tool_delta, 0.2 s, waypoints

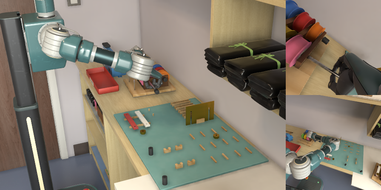R 21 776 1708, -7 100 -6, 97 8 23, 0, tips 18 35 106, 19 55 108, 7 44 65, -10 42 57, -22 41 52. Base. Camera 833, -2 43 90, 100 4 0

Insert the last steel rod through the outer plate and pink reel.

R517500499500500500500t501504499i501496498m500500500r500500500l501499500 B500500500
